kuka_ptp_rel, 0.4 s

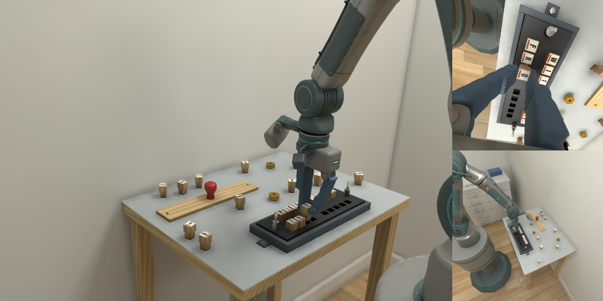R joints 18 17 132 1 29 78, 402 -120 59, 2 0 -100, 99 -12 2, 19. Torso joints 109. Camera -35 643 494, 63 -70 -34, -74 -67 2

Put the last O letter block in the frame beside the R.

PTP_REL {A1 0.03, A2 0.67, A3 -0.08, A4 0.02, A5 -0.59, A6 -0.05}
GRIP(0.0)
